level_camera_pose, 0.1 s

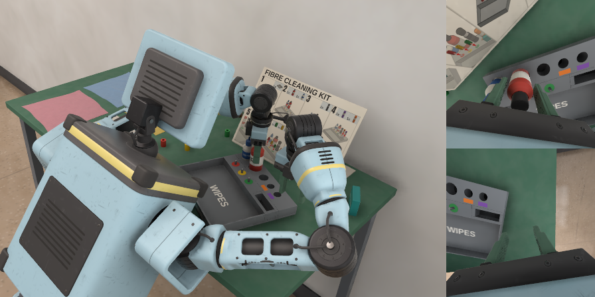R 231 769 937, 1 100 0, 77 0 -64, 52. L 158 829 1204, 0 100 0, -16 0 -99, 54. Base. Camera 920, 3 56 83, 100 -6 0
R558692484501600500577500436052 L540707551500600500484500401054 B500500500

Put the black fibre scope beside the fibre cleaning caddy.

L540704551500600500484500401054
